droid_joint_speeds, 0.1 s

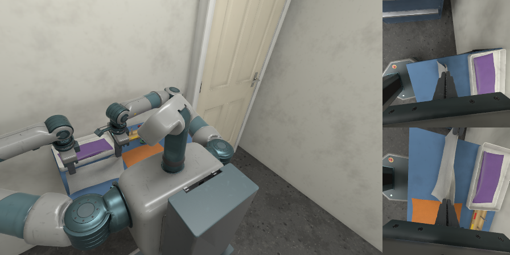R joints 95 13 -81 122 -90 99 19, 452 26 924, 16 1 -99, 99 1 16, 2. L joints 95 52 -80 138 93 -96 -4, 452 227 922, 16 0 -99, 99 1 16, 2. Torso joints 585. Base. Camera -258 259 1620, 59 -57 -57, -62 -77 14

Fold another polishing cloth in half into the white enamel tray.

[0.33, 0.04, -0.12, -0.06, 0.05, -0.15, -0.09, 0.96, 0.14, -0.04, 0.08, -0.05, -0.03, -0.07, -0.02, 1.00, 0.000, 0.000, 0.000, 0.00]
